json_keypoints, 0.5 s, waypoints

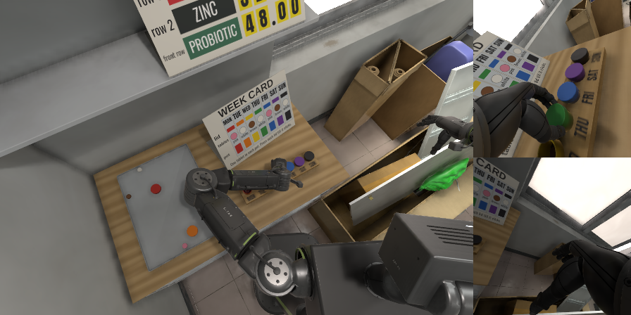R 419 -315 371, 0 0 -100, 100 0 0, 81, tips 13 -10 103, 18 89 104, 3 90 105, -11 90 102, -24 88 86. L 446 96 61, 0 0 -100, -97 23 0, 38, tips 12 -15 104, 21 -64 105, 6 -66 105, -9 -36 47, -18 -35 43. Base. Camera 122 282 1009, 39 0 -92, -6 -100 -3
{"right": {"points": [419.7, -314.8, 491.4, 369.1, -314.7, 371.5, 469.7, -314.8, 371.3], "thumb": [12.6, -10.4, 103.3], "index": [17.7, 89.0, 104.3], "middle": [3.3, 89.6, 105.3], "ring": [-10.5, 89.9, 102.2], "little": [-23.7, 87.9, 85.8]}, "left": {"points": [446.2, 96.6, 181.2, 418.1, 102.8, 61.2, 474.1, 89.7, 61.2], "thumb": [11.6, -14.9, 104.2], "index": [21.1, -64.3, 105.3], "middle": [6.3, -65.8, 105.4], "ring": [-8.9, -36.1, 47.4], "little": [-18.1, -35.0, 43.4]}, "base": [0.0, 0.0, 0.000]}

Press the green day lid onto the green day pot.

{"right": {"points": [419.4, -314.9, 491.5, 368.7, -314.7, 371.6, 469.3, -314.9, 371.4], "thumb": [12.5, -10.3, 103.3], "index": [17.8, 89.0, 104.3]}, "left": {"points": [445.9, 97.0, 165.9, 425.1, 101.5, 45.9, 466.6, 91.9, 45.9], "thumb": [17.3, -54.6, 87.2], "index": [18.2, -43.8, 100.2], "middle": [4.9, -42.7, 97.4], "ring": [-9.1, -36.3, 47.3], "little": [-18.1, -35.0, 43.0]}, "base": [0.1, -0.2, 0.000]}
